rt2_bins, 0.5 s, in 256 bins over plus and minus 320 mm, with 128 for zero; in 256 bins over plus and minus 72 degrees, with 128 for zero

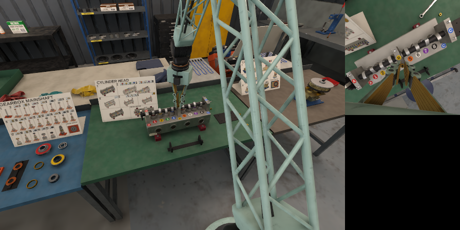R 761 -55 1023, 0 0 -100, -58 -81 0, 12. Base. Head -16 43. Camera 60 187 1621, 70 -20 -68, -27 -96 0

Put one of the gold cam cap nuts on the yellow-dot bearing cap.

0 128 128 126 128 128 105 255 128 128 128 128 128
